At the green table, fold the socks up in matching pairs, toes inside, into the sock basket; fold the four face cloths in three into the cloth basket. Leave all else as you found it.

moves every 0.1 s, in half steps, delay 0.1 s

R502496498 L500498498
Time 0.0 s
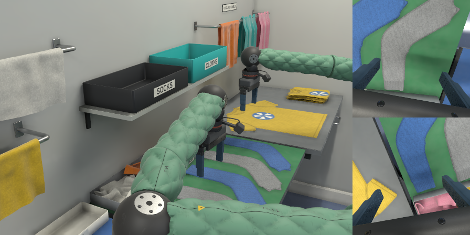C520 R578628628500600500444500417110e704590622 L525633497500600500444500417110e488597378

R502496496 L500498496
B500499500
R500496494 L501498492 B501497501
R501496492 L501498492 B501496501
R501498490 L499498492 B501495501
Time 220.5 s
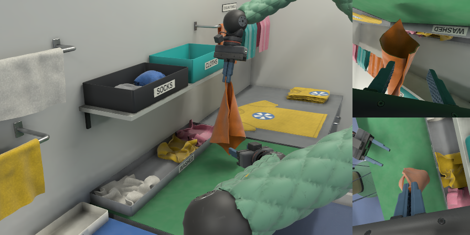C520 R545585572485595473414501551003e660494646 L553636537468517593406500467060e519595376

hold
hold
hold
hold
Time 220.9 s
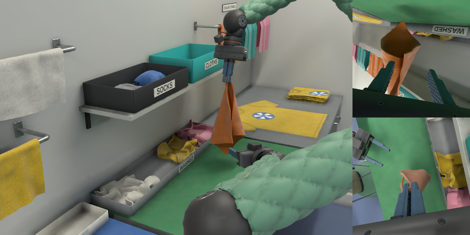C520 R545585572485595473414501551003e660494646 L553636537468517593406500467060e519595376

hold
hold
hold
hold
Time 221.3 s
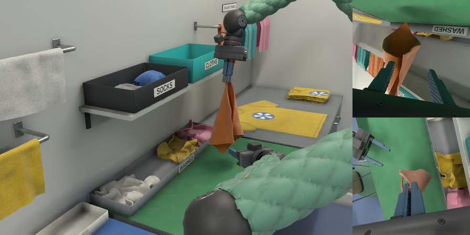C520 R545585572485595473414501551003e660494646 L553636537468517593406500467060e519595376

hold
hold
hold
hold
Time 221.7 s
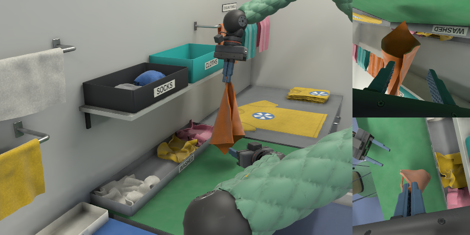C520 R545585572485595473414501551003e660494646 L553636537468517593406500467060e519595376

hold
hold
hold
hold
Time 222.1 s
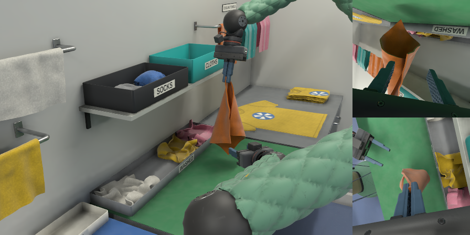C520 R545585572485595473414501551003e660494646 L553636537468517593406500467060e519595376

hold
hold
hold
hold
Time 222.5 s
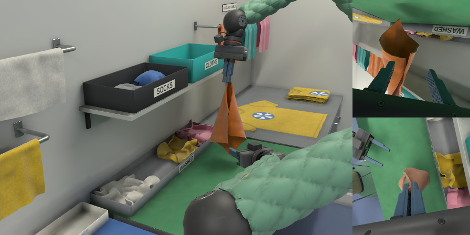C520 R545585572485595473414501551003e660494646 L553636537468517593406500467060e519595376

hold
hold
hold
hold
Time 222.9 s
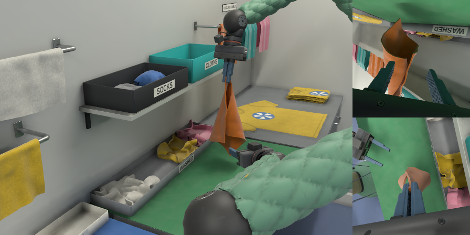C520 R545585572485595473414501551003e660494646 L553636537468517593406500467060e519595376

hold
R502504500 L503504510502494500494
R502510500 L501510518502488500500
R502514502 L502514524502484500500
R504514502 L502512524502484502494
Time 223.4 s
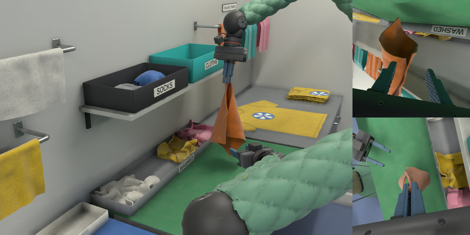C520 R545586572485595473414501551003e659495646 L553637538464516592407500463054e518598380

R504514500 L504512524502484502500
R504514498 L502512522500484502494
R504514500 L502512520500484502500
R504514500 L502512522502484502494
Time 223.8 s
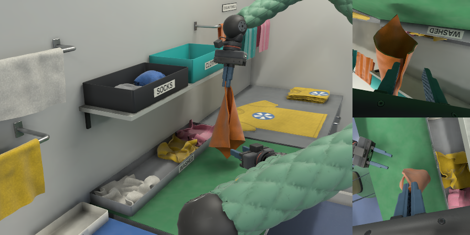C520 R545590572485595473414501551003e658496646 L553640543453515587412500453042e516605390

R502514500 L504514522502484500500
R502514500e482506495 L502512520502486500500
Re484504495 L503508512
hold
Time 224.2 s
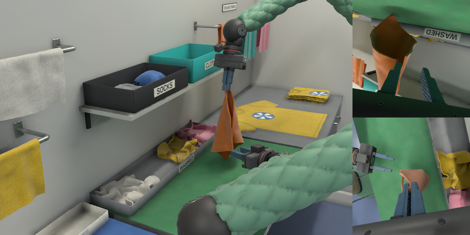C520 R545594573485595473414501551003e657497646 L553643548444514582417500444036e516613400

L502496498500498502500
hold
L502498500500500500500
hold
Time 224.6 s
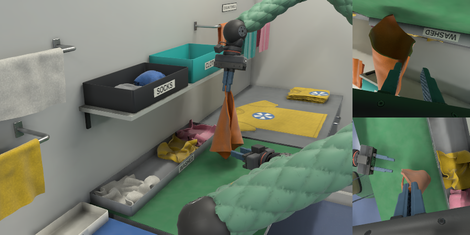C520 R545594573485595473414501551003e657496646 L553643548443513581418500442036e516614402

hold
R500498498
L502496498
hold
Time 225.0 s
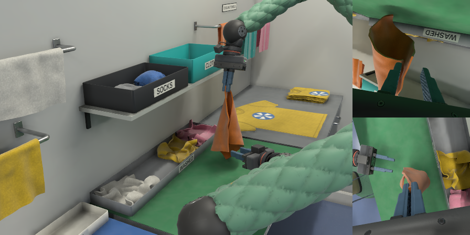C520 R545594573485595473414501551003e657496646 L553644548443514581418500442036e516614401

L502498498
hold
hold
hold
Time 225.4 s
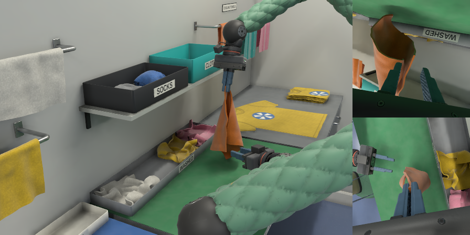C520 R545594573485595473414501551003e657496646 L553644548443514581418500442036e516614401

hold
hold
hold
hold
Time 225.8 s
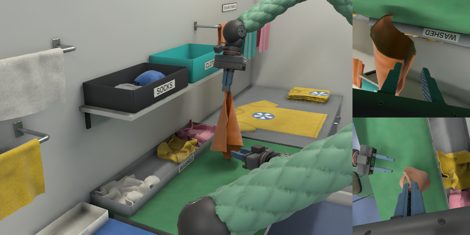C520 R545594573485595473414501551003e657496646 L553644548443514581418500442036e516614401

hold
hold
hold
hold
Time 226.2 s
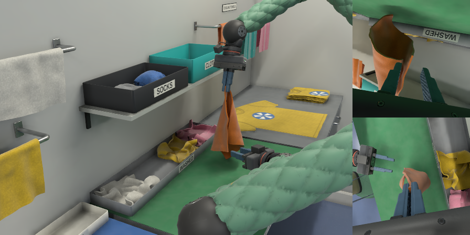C520 R545594573485595473414501551003e657496646 L553644548443514581418500442036e516614401

hold
hold
hold
hold
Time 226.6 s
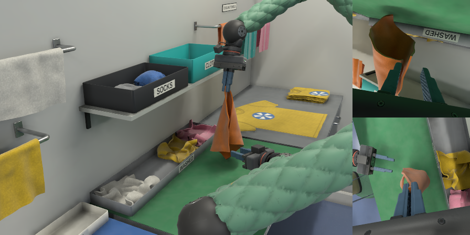C520 R545594573485595473414501551003e657496646 L553644548443514581418500442036e516614401

hold
hold
hold
hold
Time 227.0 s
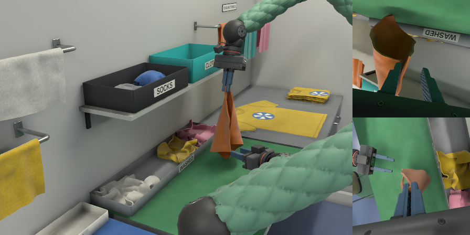C520 R545594573485595473414501551003e657496646 L553644548443514581418500442036e516614401

hold
hold
hold
hold
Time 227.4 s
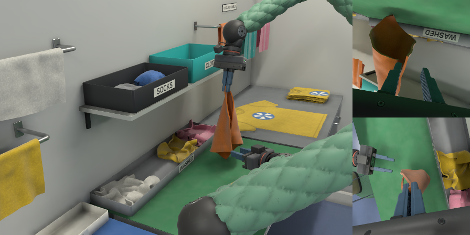C520 R545594573485595473414501551003e657496646 L553644548443514581418500442036e516614401

hold
L499498510500498500494
L496498522500496500500
L492500529500496500495
L492500527500496500500
L492500523
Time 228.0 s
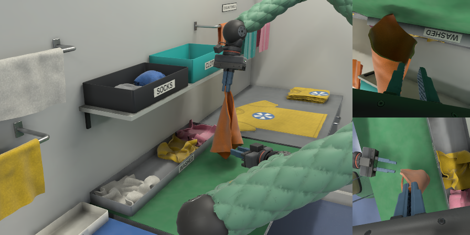C520 R545594573485595473414501551003e657496646 L552644552441514580419500441026e515615406

L490500521500498500500
L488500519
L488500519
L486500519
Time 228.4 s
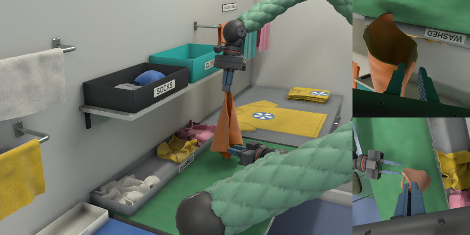C520 R545594573485595473414501551003e657496646 L549644557440514579420500439026e515616410

L487500517
L493500511
hold
hold
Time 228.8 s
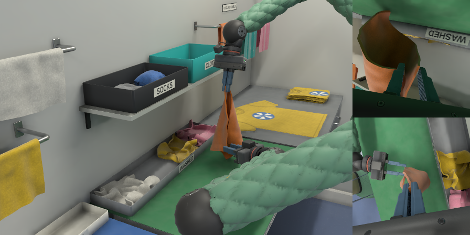C520 R545594573485595473414501551003e657496646 L547645560440514579420500439026e515616412

hold
L502496498500500500494
hold
hold
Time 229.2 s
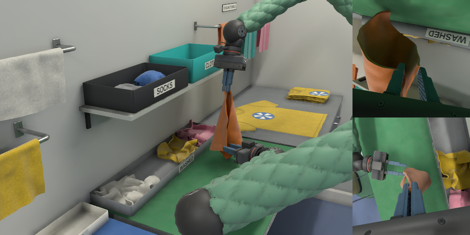C520 R545594573485595473414501551003e657496646 L547645560440514579420500439026e515616412

L502498498500500500494
hold
L502498498500500500495
hold
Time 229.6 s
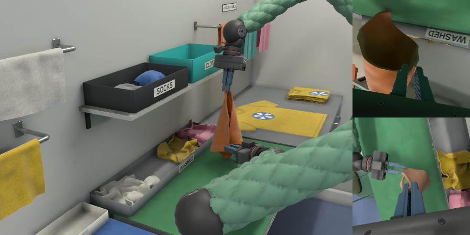C520 R545594573485595473414501551003e657496646 L547645560440514579420500439014e515616412

L502498500500500502497
hold
L502498500500500500497
hold
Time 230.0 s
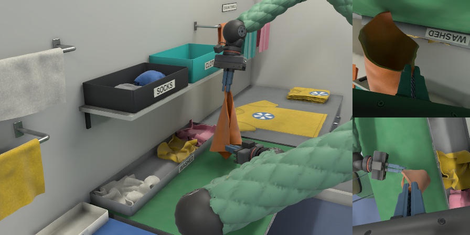C520 R545594573485595473414501551003e657496646 L547645560440514579420500439003e515616412

hold
L502496498500500500504
hold
hold
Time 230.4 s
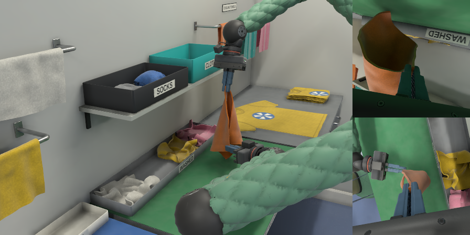C520 R545594573485595473414501551003e657496646 L547645560440514579420500439003e515616412

hold
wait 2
R504498498 L500494496500514500500
R508498499 L497492490498528500500
R508496499500498502500 L497490486498536500500e491438437
